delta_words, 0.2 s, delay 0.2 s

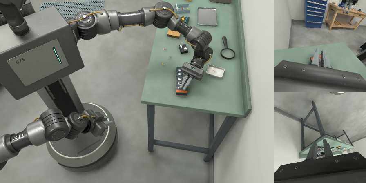R -172 862 460, 42 76 49, -69 -8 72, 20. L 190 936 682, -54 42 -73, -81 0 59, 8. Camera 1811, -4 81 58, 100 5 0

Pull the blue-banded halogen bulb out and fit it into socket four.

R right 0 L down 8 tipaway 0 close 7
